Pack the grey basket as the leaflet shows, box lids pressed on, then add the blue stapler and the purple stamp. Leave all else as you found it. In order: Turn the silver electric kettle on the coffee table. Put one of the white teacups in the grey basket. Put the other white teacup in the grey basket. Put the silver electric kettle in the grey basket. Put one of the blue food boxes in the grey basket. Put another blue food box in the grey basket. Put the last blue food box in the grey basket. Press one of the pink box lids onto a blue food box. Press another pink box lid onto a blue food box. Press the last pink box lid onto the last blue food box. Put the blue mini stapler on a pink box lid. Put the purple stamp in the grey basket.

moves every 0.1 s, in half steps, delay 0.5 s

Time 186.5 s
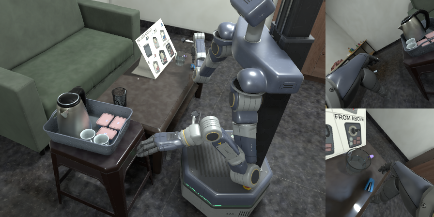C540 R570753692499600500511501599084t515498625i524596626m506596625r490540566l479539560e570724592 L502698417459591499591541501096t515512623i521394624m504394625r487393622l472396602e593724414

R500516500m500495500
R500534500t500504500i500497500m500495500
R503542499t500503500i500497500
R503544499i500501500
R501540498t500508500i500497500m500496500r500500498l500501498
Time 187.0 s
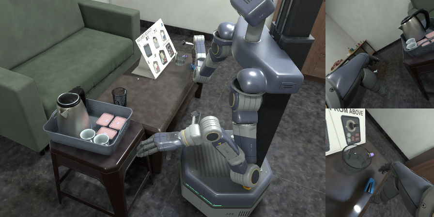C540 R571756693500600500512500599082t515498625i524596626m506595625r490540566l479539560e570724592 L502698417459591499591541501096t515512623i521394624m504394625r487393622l472396602e593724414

R500532500t500501500i500501500m500499500r499500500l500500499
R500518500t500508500i500496500m500495500r500500499l500500499
Rt500497500i500499500m500502500r500500501l500500501
hold
hold
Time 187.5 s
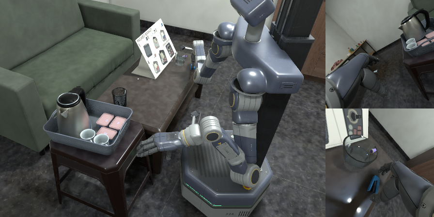C540 R570767693500600500512500599072t515504625i524593626m506590625r490540566l479539560e571725590 L502698417459591499591541501096t515512623i521394624m504394625r487393622l472396602e593724414

hold
Rt500499500
hold
R501498498
hold
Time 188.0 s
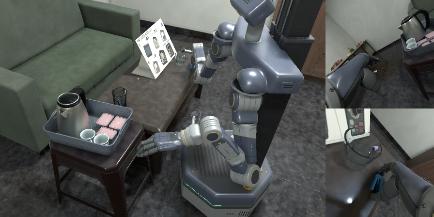C540 R570769693500600500512500599071t515504625i524590626m506590625r490540566l479539560e571726589 L502698417459591499591541501096t515512623i521394624m504394625r487393622l472396602e593724414

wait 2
Rt500507500i500494500m500492500
Rt500511500i500490500m500488500
Ri500490500m500488500
Rt500510500i500490500m500488500
Rt500509500m500495500
Rt500497500i500494500m500500499
Rt500502499i500499499m500499499
Rt500506499i499497499m500496499r500500497l500500497
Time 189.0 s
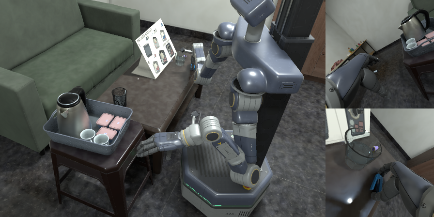C540 R570769692500600500512500599053t515513625i524582626m506580625r490540566l479539560e571726589 L502698417459591499591541501096t515512623i521394624m504394625r487393622l472396602e593724414

Rt501509499i500499499l501500497
Ri500497500m500496500r500500497
Rt501508499m500496499r500500497l501501498
Ri499496500m500495499r500500497l500500498
Rl500500498
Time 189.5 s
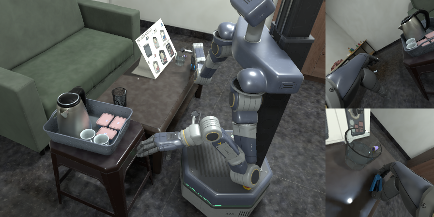C540 R570769692500600500512500599049t515513624i524577625m506576625r490540565l479539559e571726589 L502698417459591499591541501096t515512623i521394624m504394625r487393622l472396602e593724414

R503488499r500500497l500500498
R503470499
R499446497502498501500
R492420493502496501500r500501499l500501498
R483406486503492502500
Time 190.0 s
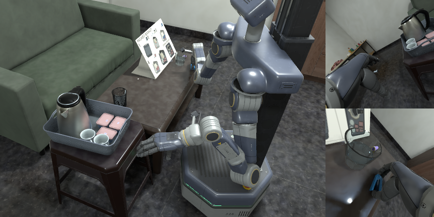C540 R570769692500600500512500599048t515514624i523577626m506576625r490540561l479540555e571726589 L502698417459591499591541501096t515512623i521394624m504394625r487393622l472396602e593724414

R470402476508488502500
R460408465511484502500r499501499
R451416458513478501500e502510480
R442422453515474502500e506512478
R434430450515474502500
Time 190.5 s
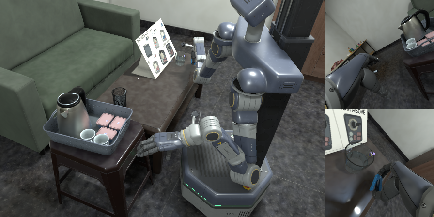C540 R569752691499600502509498600048t516514624i523577626m506576625r490541558l478541552e570725590 L502698417459591499591541501096t515512623i521394624m504394625r487393622l472396602e593724414

R430438448517474503500
R427444446517472503500
R425448445515472502500
R422452443514472504500
R422456443513472505500
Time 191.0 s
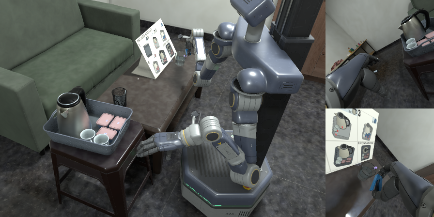C540 R554729680497599516488484598048t516514624i523577626m506576625r490541558l478541552e570727584 L502698417459591499591541501096t515512623i521394624m504394625r487393622l472396602e593724414

R420460442511474504500
R421464441511474504500
R422466439509472505500t499507500i501497500r500501500
R423468437504472505500
R422468434502472504500
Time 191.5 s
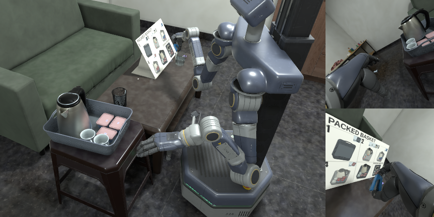C540 R532715664488595528464469588048t516514624i523577626m506576625r490541558l478541552e569729578 L502698416459591499591541501096t515512623i521394624m504394625r487393622l472396602e593724414

R423470433501472503500
R427474430499472502500t501508499
R429476427499470502500
R434478423497470501500
R436480419497470501500
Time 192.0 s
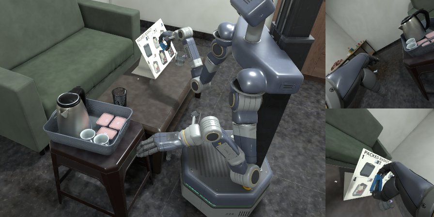C540 R509705647477592531444462573048t515514625i524577626m506576625r490542558l478541552e566729576 L502698416459591499591541501096t515512623i521394624m504394625r487393622l472396602e593724414

R439482417499472502500
R444484412499472502500
R448484410498470503500
R451486409498470503500
R455490405499472502500e486494496
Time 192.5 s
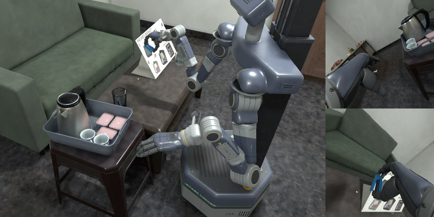C540 R489699625469592522426462555048t515514624i524577626m506576625r490542558l478541552e559726577 L502698416459591499591541501096t515512623i521394624m504394625r487393622l472396602e593724414

R459492403498472499500
R463492405499472497500
R464494403500472496500
R466496399500472493500
R466496399499472490500
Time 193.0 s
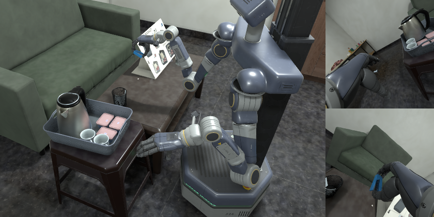C540 R474696599463592511414461533048t515514624i524577626m506576625r490542558l478541552e554725576 L502698416459591499591541501096t515512623i521394624m504394625r487393622l472396602e593724414

R466498399500472488500
R468502399501472487500t502508499i499497499
R468504399502474485500
R466506399504474486500
R466508399505472484500
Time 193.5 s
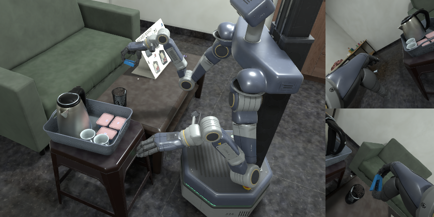C540 R463695571467594501406467508048t515514624i524577626m506576625r490542558l478541552e545720573 L502698416459591499591541501096t515512623i521394624m504394625r487393622l472396602e593724414

R463512400505472484500
R462516402504474486500
R461524404504474486500
R457530406504476486500t499507500
R457540415502482489500
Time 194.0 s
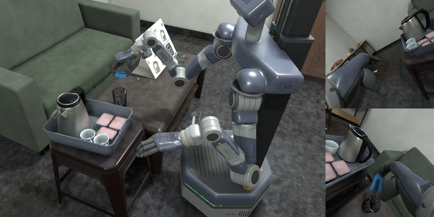C540 R454697542482598498403482482048t516514624i524577625m506576625r490542558l478541552e532711566 L502698416459591499591541501096t515512623i521394624m504394625r487393622l472396602e593724414

R460552426502488492500
R468556447500492496500
R482552471
R493536489499500502500
R498516499
